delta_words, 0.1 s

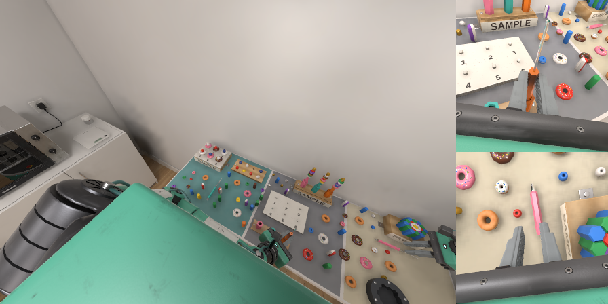R 735 723 121, -37 91 21, 48 -1 88, 22. L 239 674 154, 78 42 47, 51 0 -86, 13. Base. Camera 791, 0 75 67, 100 0 0

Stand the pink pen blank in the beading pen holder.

L down 5 tipaway 0 close 6 B500500500
